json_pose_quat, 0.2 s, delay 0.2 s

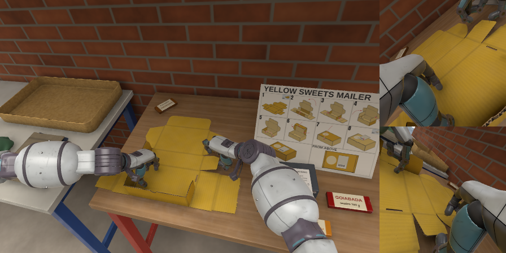R 845 -183 31, 21 28 -94, 51 78 35, 26, tips 24 26 133, 25 91 135, 9 54 93. L 720 56 23, 1 0 -100, -98 20 -1, 40, tips 22 -17 153, 21 -99 155, 9 -54 93. Base. Camera 239 -357 835, 66 28 -69, 28 -95 -12
{"right": {"position": [0.845, -0.183, 0.031], "rotation": [0.059, 0.283, 0.943, 0.167], "gripper": 0.026, "thumb": [0.024, 0.026, 0.133], "index": [0.025, 0.091, 0.135], "middle": [0.009, 0.054, 0.093]}, "left": {"position": [0.720, 0.056, 0.023], "rotation": [0.002, -0.634, 0.773, -0.003], "gripper": 0.040, "thumb": [0.022, -0.017, 0.153], "index": [0.021, -0.099, 0.155], "middle": [0.009, -0.054, 0.093]}, "base": [0.000, 0.000, 0.000]}

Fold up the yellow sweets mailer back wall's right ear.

{"right": {"position": [0.846, -0.170, 0.046], "rotation": [0.056, 0.284, 0.941, 0.173], "gripper": 0.024, "thumb": [0.028, 0.028, 0.132]}, "left": {"position": [0.718, 0.057, 0.003], "rotation": [0.001, -0.634, 0.773, 0.001], "gripper": 0.046, "thumb": [0.025, -0.014, 0.154], "index": [0.022, -0.104, 0.155]}, "base": [0.000, 0.000, -0.001]}
